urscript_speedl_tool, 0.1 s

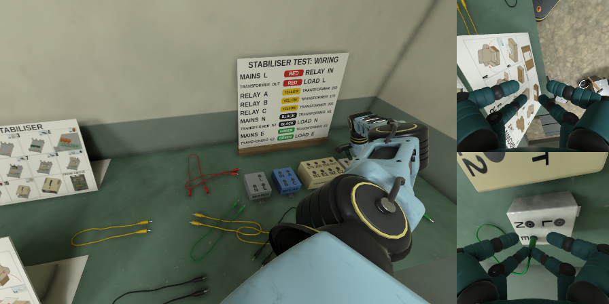R 572 551 513, 39 91 -10, -2 11 99, 33, tips 19 -24 109, 19 24 109, -19 4 125, -19 -12 130. L -522 300 -35, 1 100 0, -3 0 -100, 32, tips 19 24 109, 19 -24 109, -19 -17 131, -19 16 131. Base. Head -46 44. Camera 629, 0 69 73, 100 0 0

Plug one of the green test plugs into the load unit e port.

speedl(in_tool([0.000, 0.000, 0.000, 0.00, 0.00, 0.00]), a=5) # right
rq_move(181) # right
set_thumb([0.000, 0.000, 0.000]) # right
set_index([0.000, 0.000, 0.000]) # right
set_middle([0.000, 0.000, 0.000]) # right
set_ring([0.000, 0.000, 0.000]) # right
speedl(in_tool([0.000, 0.000, 0.000, 0.00, 0.00, 0.00]), a=5) # left
rq_move(182) # left
set_thumb([0.000, 0.000, 0.000]) # left
set_index([0.000, 0.000, 0.000]) # left
set_middle([0.000, 0.000, 0.000]) # left
set_ring([0.000, 0.000, 0.000]) # left
set_base([0.000, 0.000, 0.00])
set_head([0.00, 0.00])
